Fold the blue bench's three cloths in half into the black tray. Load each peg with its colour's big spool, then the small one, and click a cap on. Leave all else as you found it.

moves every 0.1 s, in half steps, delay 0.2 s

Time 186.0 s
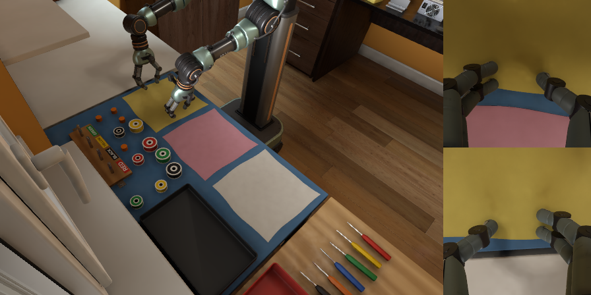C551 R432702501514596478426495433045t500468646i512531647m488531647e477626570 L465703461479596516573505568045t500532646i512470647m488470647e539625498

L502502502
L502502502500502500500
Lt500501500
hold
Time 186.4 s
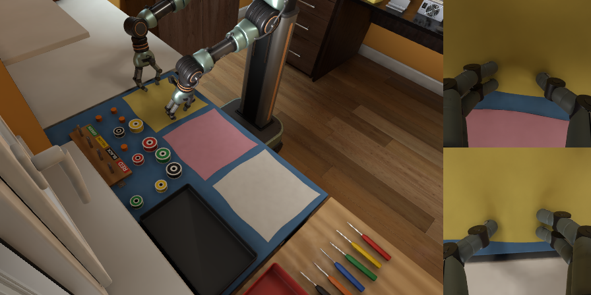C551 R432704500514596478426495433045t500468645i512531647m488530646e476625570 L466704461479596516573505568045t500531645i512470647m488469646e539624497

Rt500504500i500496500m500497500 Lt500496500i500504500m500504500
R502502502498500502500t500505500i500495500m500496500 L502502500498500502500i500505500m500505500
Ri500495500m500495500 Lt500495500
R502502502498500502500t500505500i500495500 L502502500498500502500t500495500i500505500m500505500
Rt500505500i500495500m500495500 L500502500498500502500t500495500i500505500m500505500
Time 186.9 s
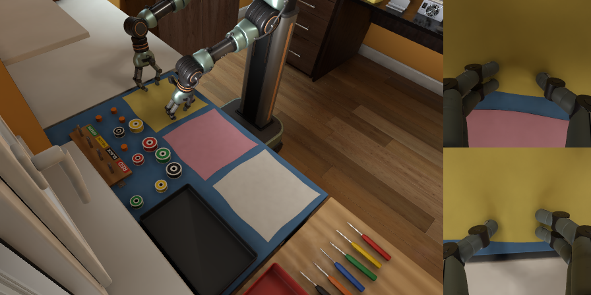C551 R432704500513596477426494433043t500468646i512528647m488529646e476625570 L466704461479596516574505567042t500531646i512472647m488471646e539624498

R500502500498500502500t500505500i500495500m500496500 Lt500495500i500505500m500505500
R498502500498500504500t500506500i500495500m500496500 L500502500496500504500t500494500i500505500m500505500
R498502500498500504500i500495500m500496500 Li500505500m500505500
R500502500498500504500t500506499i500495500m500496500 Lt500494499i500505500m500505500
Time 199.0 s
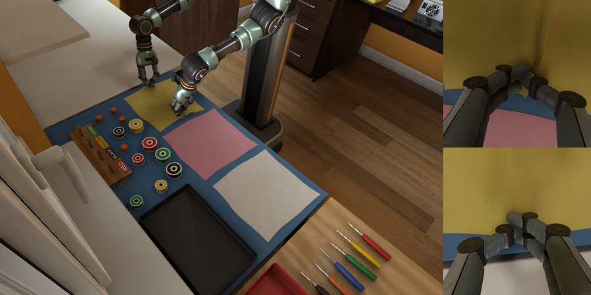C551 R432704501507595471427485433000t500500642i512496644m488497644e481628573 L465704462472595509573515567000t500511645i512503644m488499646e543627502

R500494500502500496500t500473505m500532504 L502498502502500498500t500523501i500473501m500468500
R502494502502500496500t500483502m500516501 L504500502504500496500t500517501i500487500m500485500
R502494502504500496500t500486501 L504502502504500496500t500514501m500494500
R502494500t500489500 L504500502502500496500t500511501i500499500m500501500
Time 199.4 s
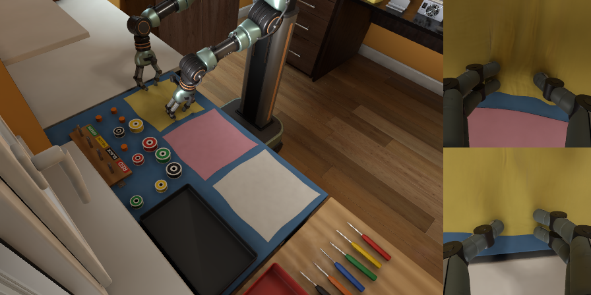C551 R432704501510596473427489433039t500473645i512529647m488530647e479627572 L465704461474596511573512567044t500530644i512470646m488468646e542626501

R502494500502500498500t500493500 L504500504502500496500t500505501i500501500m500500501
R500492500502500498500t500501500 L504498504502500496500t500495500i500503500m500503500
R500490500504500496500t500504500 L504496502504500496500t500489498i500506499m500506499
R500490500 L502492502504500496500t500486498i500508499m500509499
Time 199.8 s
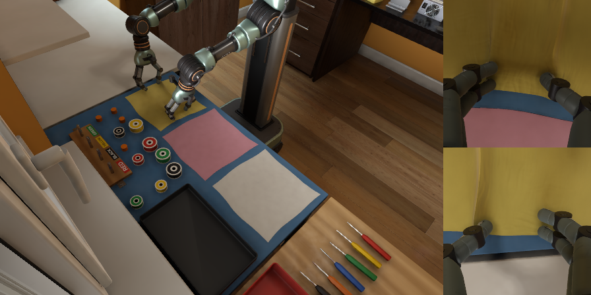C551 R432703501511596475426491433054t500461645i512532647m488533647e479627571 L465704461476596513573509567051t500536645i512470646m488466646e540625500

R500490500502500498500 L500488500502500496500t500490499m500507499
R502490500504500498500 L500486502t500507502i500493501m500496501
R502486500504500496500 L500486500502500496500
R502486502504500496500 L502484502
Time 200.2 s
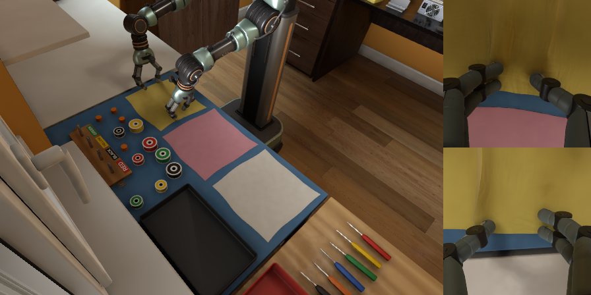C551 R432702500513597478426495433050t500465645i512532647m488533647e477626570 L466703461479597515574505567031t500523643i512476645m488474646e539625499

R500486502 L500482500502500496500
R500486500504500498500 L500482502502500496500
R502486500 L500482500502500496500
R502488500502500498500 L502486500
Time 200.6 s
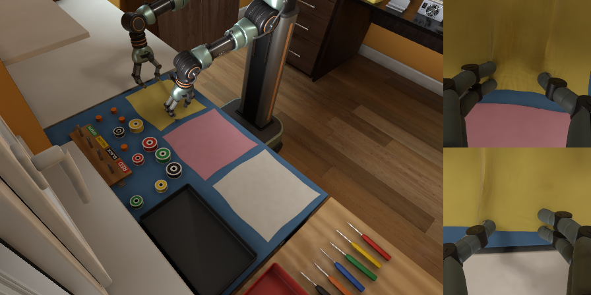C551 R432699501515597480426498433050t500465645i512532647m488533647e476625569 L465700461482597517574502567049t500534646i512467646m488468647e538624498

R502492502 L502490500500500498500
L502494502
hold
hold
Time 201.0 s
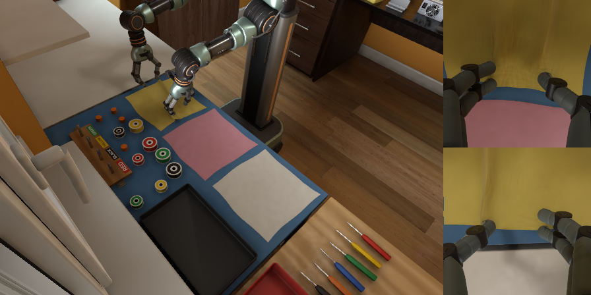C551 R432697500516597482426500433050t500465645i512532647m488533647e476625568 L466697461484597518574500567049t500534646i512467646m488467647e537624498

hold
R502496500
Re500510498 L502496502e500510500
Re502522498 Le500522502
Re504530498 Le500530504
Re502530498 L502498500e500530502
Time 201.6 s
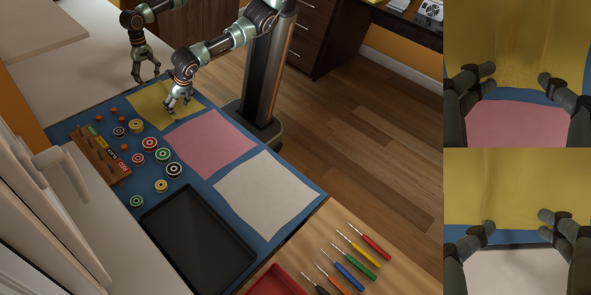C551 R432697500516597482426500433050t500465645i512532647m488533647e476625568 L465697461484597518574500567049t500534646i512467646m488467647e537624498

R502498502e502528498 Le498528502
R502500502e500522498 Le498522500
Re498512496
hold
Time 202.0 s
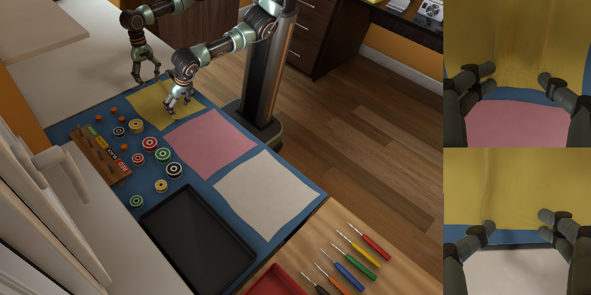C551 R432697500516597482426500433050t500465645i512532647m488533647e477632568 L466697461484597518574500568049t500534646i512467646m488467647e538631499

hold
hold
R500498500 L500500500
R496498498 L496500498 B498500500
R492498494 L494498494 B495500500
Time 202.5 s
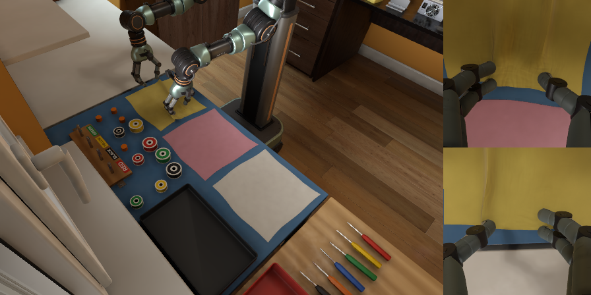C551 R432697500516597482426500433050t500465645i512532647m488533647e478634568 L466697461484597518574500568049t500534646i512467646m488467647e538633500

R491498491 L491496491 B492500500
R491496489 L489496489 B491500500
R487496487 L487498487 B489500500
R483498485 L483498483 B488500500
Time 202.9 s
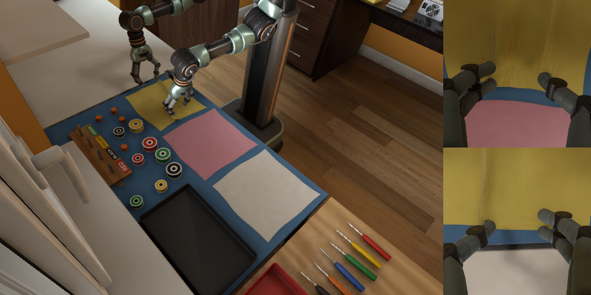C551 R431697500517597482426500433050t500465645i512532647m488533647e477633568 L465697461484597518574500567049t500534646i512467646m488467647e538632499

R481500483 L481498481 B486499500
R479498481 L479498481 B485499500
R479496481 L481498483 B485500500
R477496481 L479496481 B484500499
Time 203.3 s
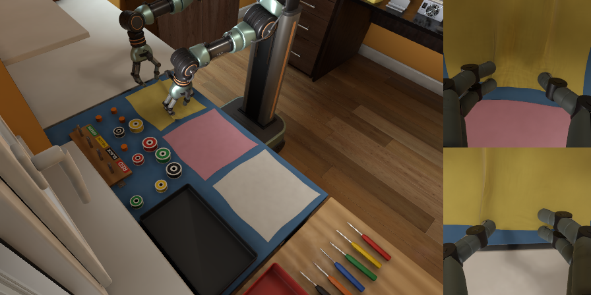C551 R432697500517597482426500433050t500465645i512532647m488533647e476630569 L465697461484597518574500567049t500534646i512467646m488467647e538628498

R479498479 L479496479 B484500499
R479498481 L479498479 B485500500
R481498483 L481498481 B486500500
R481498483 L483498483 B486500500
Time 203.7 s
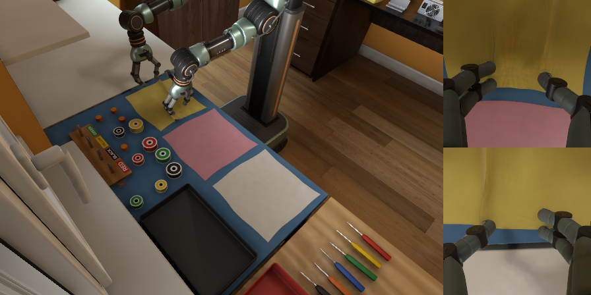C551 R432697500517597482426500433050t500465645i512532647m488533647e475624569 L465697461484597518574500567049t500534646i512467646m488467647e538623497

R483496485 L483496485 B487500500
R487496487 L487496487 B489500500
R491496489 L491496489 B492500500
R493498492 L493498492 B494500500
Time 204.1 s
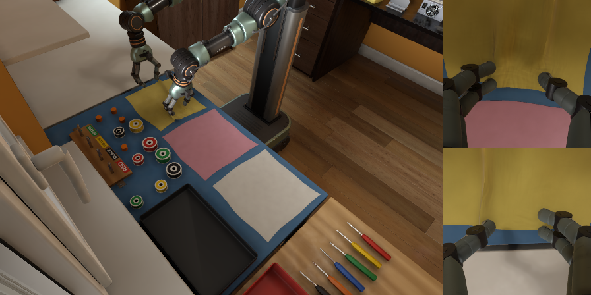C551 R431697500517597482426500433050t500465645i512532647m488533647e473618568 L465698461484597518574500567049t500534646i512467646m488467647e537616494

R494498496 B495500500
L500496500
hold
R504496502
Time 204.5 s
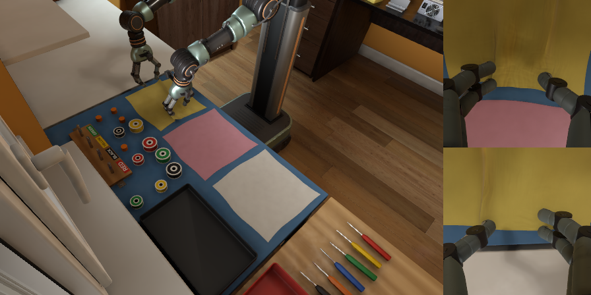C551 R432698500517597482426500433050t500465645i512532647m488533647e471613567 L465698461484597518574500567049t500534646i512467646m488467647e535609492

hold
hold
hold
hold
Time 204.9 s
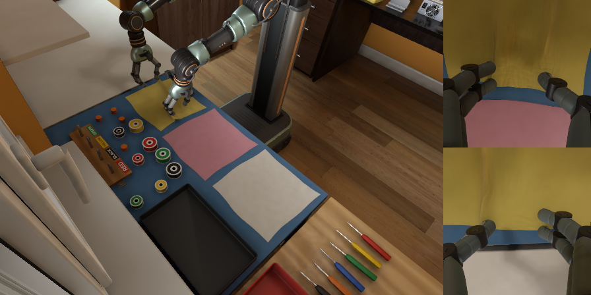C551 R431697500516597482426500433050t500465645i512532647m488533647e471613567 L465698461484597518574500567049t500534646i512467646m488467647e535608492

hold
R502494502e500504500 L504494502e502510502
Re504518502 Le508526506
Re506532504 Le509540511
Re508538504 Le509544511
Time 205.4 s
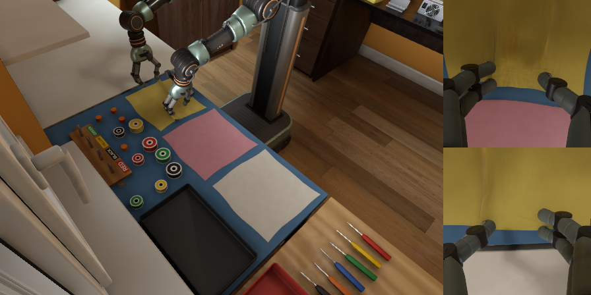C551 R431697500516597482426500433050t500465645i512532647m488533647e472613567 L465697461484597518574500567049t500534646i512467646m488467647e535610493

Re508542504 Le507546508
Re506542502 Le505546508
Re504542502 Le504546506
Re504540500 Le502542504
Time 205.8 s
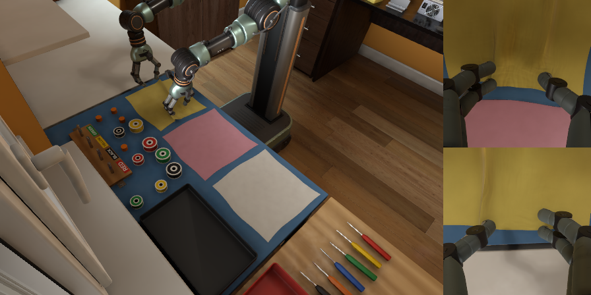C551 R431697500516597482426500433050t500465645i512532647m488533647e474623569 L465697461484597518574500567049t500534646i512467646m488467647e538620496

Re502536500 Le500538502
R502498502e500530498 Le498530500
Re498522498 L502498502e498522500
R502500502e498514498 Le498514498
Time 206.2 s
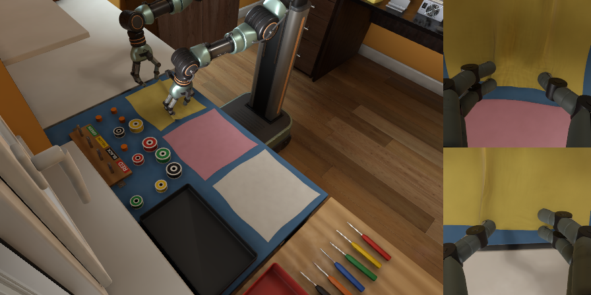C551 R432697500516597482426500433050t500465645i512532647m488533647e476632570 L465697461484597518574500567049t500534646i512467646m488467647e539631497

Re496506498
R502498502
L502498502
hold
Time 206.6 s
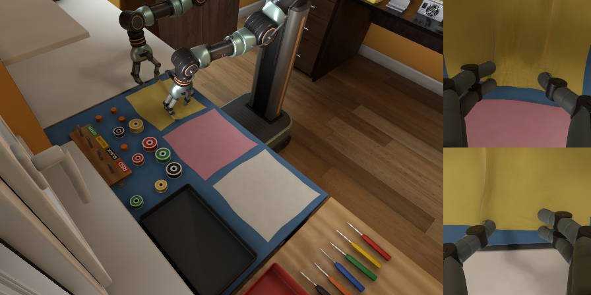C551 R432697500516597482426500433050t500465645i512532647m488533647e476637570 L465697461484597518574500567049t500534646i512467646m488467647e539635498

hold
Rt500492500i500509500m500508500 Lt500508500i500492500m500492500
R504498502502500502500t500484500i500517500m500517500 L502498502498500498500t500517500i500483500m500483500
R506500502t500477500i500525500m500524500 L500498502496500498500t500524500i500476500m500476500
R508500502502500502500t500479500i500525499m500524499 L500498502496500496500t500520500i500480500m500480500
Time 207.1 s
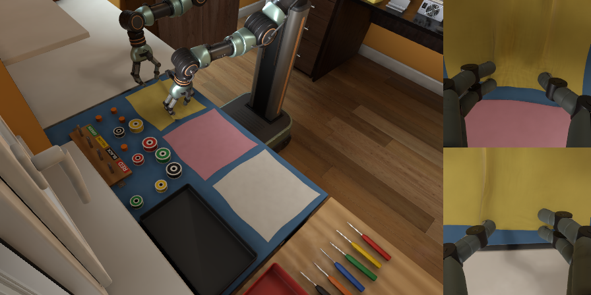C551 R432697500516597482426500433052t500464646i512533647m488534647e476637570 L465697461484597518574500567052t500535646i512466646m488466647e539635498

R508498504504500504500t500484500i500517499 L500500504494500496500
R508498502504500504500m500509499 L498498504494500496500
R508498502504500504500 L500500504494500496500
R508500504504500504500 L500498502494500496500
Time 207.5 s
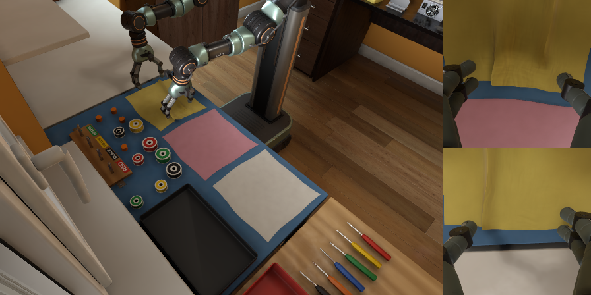C551 R432697501514598484426500433103t500440646i512561647m488560647e478637569 L465697461487598515574500567099t500559646i512443647m488443647e538635499

R508500502504500504500 L500500504494500496500
R508498502504500504500 L500498504494500496500
R508498502504500504500 L500498504496500496500
R508500502506500504500 L500498502496500496500
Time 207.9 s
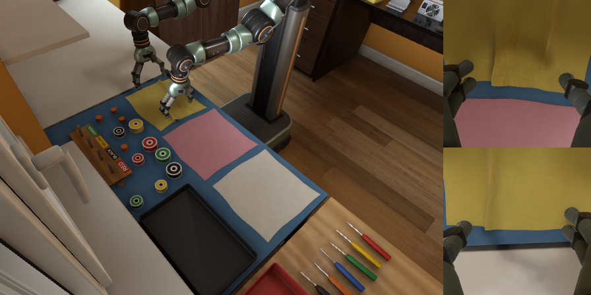C551 R434698501511598487426499433110t500436646i512563647m488563646e480638569 L465698461490599511574500567102t500560646i512441647m488441647e536634500

R508500502 L500500502494500496500
R508498502504500502500 L500498502494500496500
R508498504504500504500 L500498504494500496500
R508498502504500504500 L500498504494500496500
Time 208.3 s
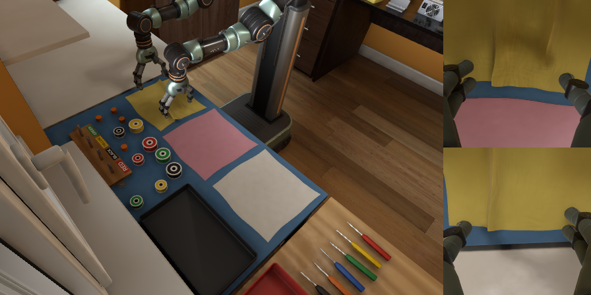C551 R435698501509599490426500433111t500436646i512563647m488563646e482638568 L464698462493599508574500567102t500560646i512441647m488441647e535633501

R508500502504500504500 L500500504494500496500
R506500502504500504500 L500498502494500496500
R508500504504500504500 L500498502496500496500
R508498504504500504500 L500498504496500496500
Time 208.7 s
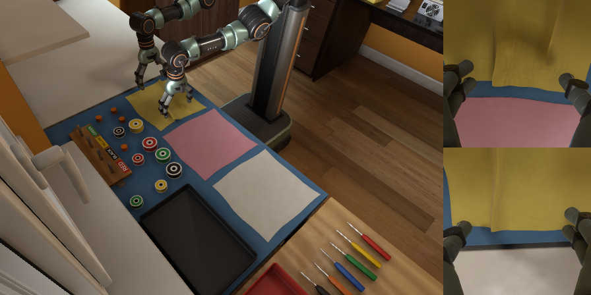C551 R436698501506600493426500433111t500436646i512563647m488563646e484639567 L464698462497600504574500567102t500560646i512441647m488441647e533631502

L500498504496500498500
R504498500502500502500
L502500502498500500500
hold
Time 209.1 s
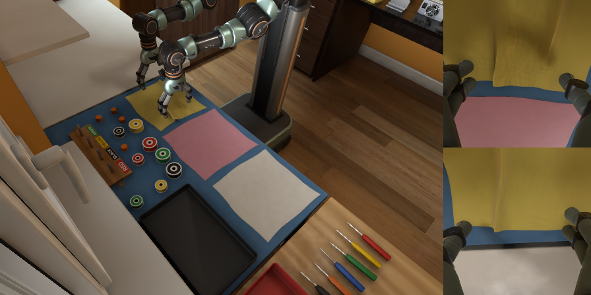C551 R437698502504600495426499433111t500436646i512563647m488563646e486639567 L463698462500600501574500567102t500560646i512441647m488441647e532630502

hold
hold
R502500502
R502502502 L504502502
R502508502 L504508500
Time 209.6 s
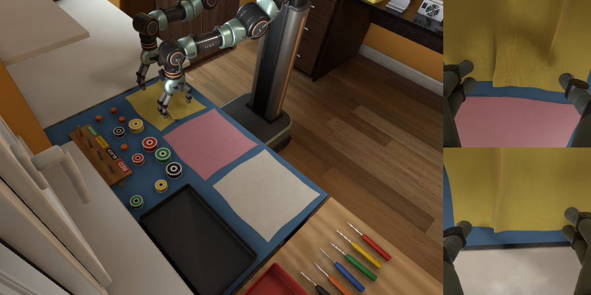C551 R437698502503600496426499433111t500436646i512563647m488563646e486639566 L463699462500600500574500567102t500560646i512441647m488441647e532630503

R502512502 L502514500
R502514502 L502514500
R502514502 L502514502
R502514502 L504514502
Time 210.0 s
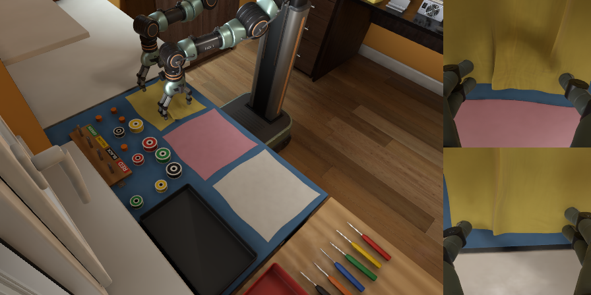C551 R437701502503600496426499433111t500436646i512563647m488563646e486639567 L463701462500600500574500567102t500560646i512441647m488441647e531630502

R502514502 L502512502
R500510500 L502510502
R500504500 L502504502
R502500502
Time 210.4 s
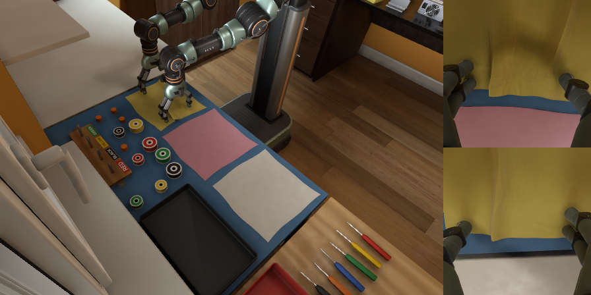C551 R437704502503600496426499433111t500436646i512563647m488563646e486639567 L463705462500600500574500567102t500560646i512441647m488441647e531629501

L504500502
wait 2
Rt500496499i500504500m500504500 Lt500504499i500496500m500495499
Rt500488499i500511500m500510500 Lt500514499i500488500m500485499
Rt500486498m500510500 Lt500515499m500483499
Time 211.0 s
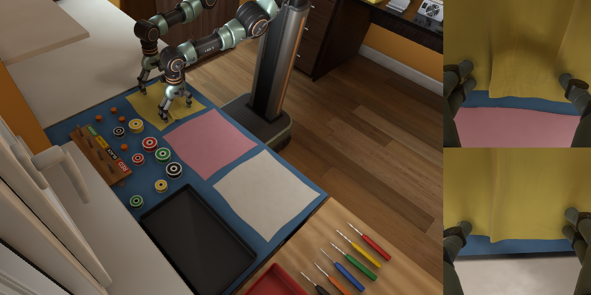C551 R437705502503600496426499433110t500436646i512563647m488563646e485639567 L463705462499600500574501567102t500560646i512441647m488442647e531628501

Rt500488498 Lt500512499i500489500m500480498
Rt500495499m500503500 Lt500508499m500486497
Rt500501501m500503500 Lt500502500
Rt500504501 Lt500499501i500498500m500504501
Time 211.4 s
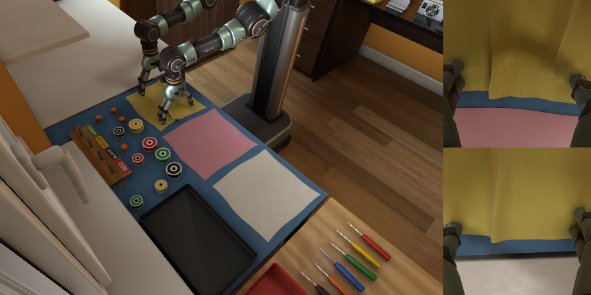C551 R437705502503600496426499433126t500423644i512574646m488572647e485639567 L463705462500600500574500567126t500574645i512429647m488425646e531628501

Rt500503501 Lm500507503
Rt500502501m500502499 Lm500508502
Lm500504501
Lt500498500i500500499
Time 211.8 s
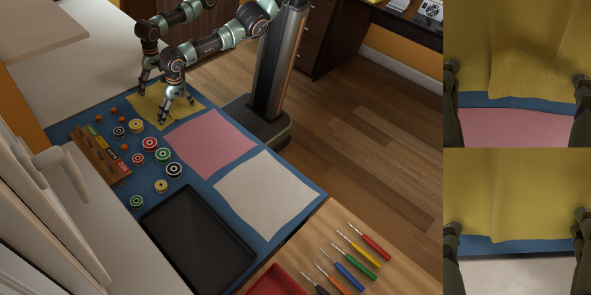C551 R437705502503600495426499433126t500424645i512574647m488574647e486639567 L463705462500600500574500567126t500576645i512425647m488423646e531628501

Lm500502500
Lm500503500
Lt500499501m500503501
hold
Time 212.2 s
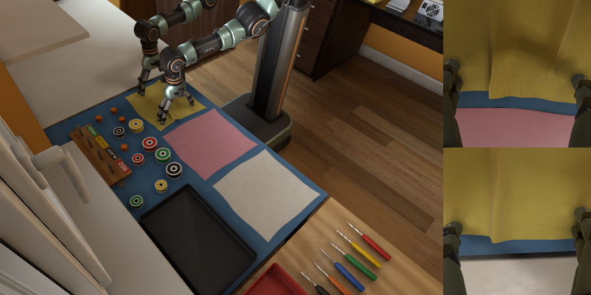C551 R437705502503600496426499433126t500424645i512574647m488575647e485639567 L463705462500600500574500567126t500575645i512426646m488425646e531628501

Rt500501500m500500499 Li500500501
hold
Rt500502500
Rt500502501m500499500 Li500501500
Rm500499501
